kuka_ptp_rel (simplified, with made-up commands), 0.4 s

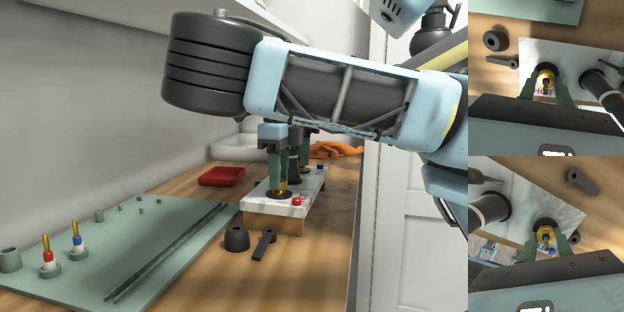R joints 138 33 -95 121 105 -87 44, 399 -104 94, 0 -1 -100, 69 -73 1, 34. L joints 136 32 -93 123 -76 88 -92, 388 100 94, 1 1 -100, -4 -100 -1, 34. Torso joints 358. Base. Camera 179 714 287, 44 -87 -21, -89 -45 -3

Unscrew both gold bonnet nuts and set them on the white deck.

R: PTP_REL {A1 -2.42, A2 -0.23, A3 2.89, A4 -0.11, A5 -1.06, A6 -2.65, A7 -41.92}
R: GRIP(44.3)
L: PTP_REL {A1 3.08, A2 -0.14, A3 -3.05, A4 0.01, A5 1.09, A6 -2.56, A7 41.59}
L: GRIP(44.1)
SET_torso({t1 -0.9})
